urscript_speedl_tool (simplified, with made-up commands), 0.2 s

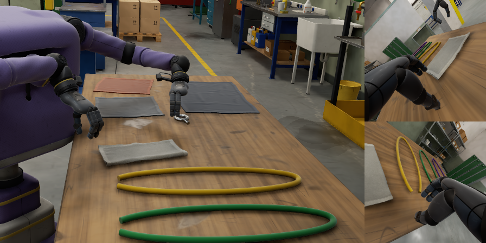R -243 467 1192, 4 100 -8, 82 -8 -57, 37, tips 17 14 105, 26 67 107, 7 67 107. L 1 507 1522, 2 96 -29, -2 29 96, 72, tips 16 4 106, 26 -84 107, 7 -84 107. Camera 592, 2 33 94, 100 -6 0

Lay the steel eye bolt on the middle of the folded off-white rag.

right: speedl(in_tool([-0.188, 0.058, -0.048, 0.16, 0.09, 0.00]), a=5)
right: rq_move(142)
right: set_thumb([0.000, 0.000, 0.000])
right: set_index([0.000, 0.000, 0.000])
right: set_middle([0.000, 0.000, 0.000])
left: speedl(in_tool([-0.032, 0.166, -0.043, -0.27, 0.17, 0.59]), a=5)
left: rq_move(0)
left: set_thumb([0.000, 0.012, -0.002])
left: set_index([0.000, -0.011, 0.000])
left: set_middle([0.000, -0.011, 0.000])
